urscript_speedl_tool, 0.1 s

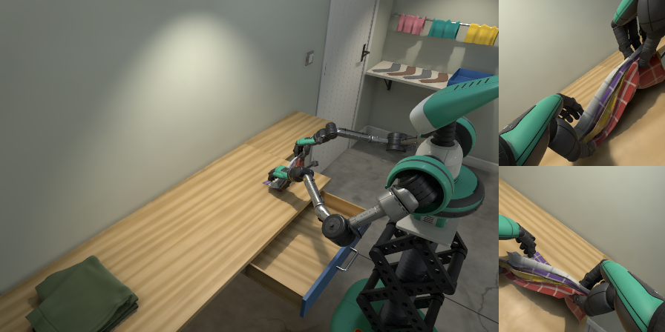R 258 971 1523, -19 98 -5, -86 -14 49, 1, tips 16 36 124, 20 53 126, 4 52 125, -13 48 122, -27 49 109. L 159 1019 1388, -13 94 31, 66 31 -69, 52, tips 15 -13 125, 21 -81 125, 4 -80 126, -13 -81 121, -28 -83 109. Base. Camera 1924, 1 56 83, 100 -1 0

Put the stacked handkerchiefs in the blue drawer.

speedl(in_tool([0.000, 0.000, 0.000, 0.00, 0.00, 0.00]), a=5) # right
rq_move(255) # right
set_thumb([0.000, 0.000, 0.000]) # right
set_index([0.000, 0.000, 0.000]) # right
set_middle([0.000, 0.000, 0.000]) # right
set_ring([0.000, 0.000, 0.000]) # right
set_little([0.000, 0.000, 0.000]) # right
speedl(in_tool([0.009, 0.005, -0.005, 0.00, 0.00, 0.00]), a=5) # left
rq_move(116) # left
set_thumb([0.000, 0.000, 0.000]) # left
set_index([0.000, 0.000, 0.000]) # left
set_middle([0.000, 0.000, 0.000]) # left
set_ring([0.000, 0.000, 0.000]) # left
set_little([0.000, 0.000, 0.000]) # left
set_base([0.000, 0.000, 0.00])
